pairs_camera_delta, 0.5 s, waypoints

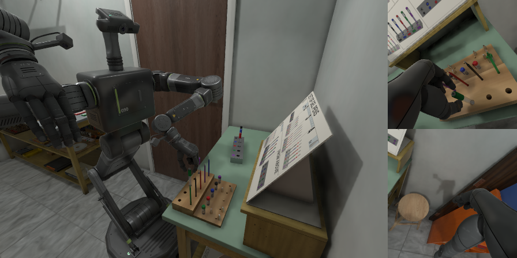R -274 2 374, 2 91 42, 80 24 -56, 96, tips 15 -12 123, 21 106 124, 4 106 125, -13 107 122, -28 104 102. L -18 169 752, 8 91 40, -96 -4 28, 13, tips 15 -27 125, 16 -66 125, 7 -44 74, -10 -40 66, -21 -40 59. Base. Camera 589, -2 -91 -42

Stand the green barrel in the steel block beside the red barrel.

R: position x=+0 y=+0 z=-1 rotation rx=-0.2 ry=+0.0 rz=+0.1 | L: position x=+0 y=+4 z=+2 rotation rx=+0.2 ry=+0.0 rz=+0.6 grip=-8 thumb thumb_x=+0 thumb_y=-6 thumb_z=+0 index index_x=+0 index_y=+4 index_z=+1 middle middle_x=+0 middle_y=+0 middle_z=+0 ring ring_x=+0 ring_y=+0 ring_z=+0 little little_x=+0 little_y=+0 little_z=+0 | base forward=+0 left=+0 turn_left=+0.0
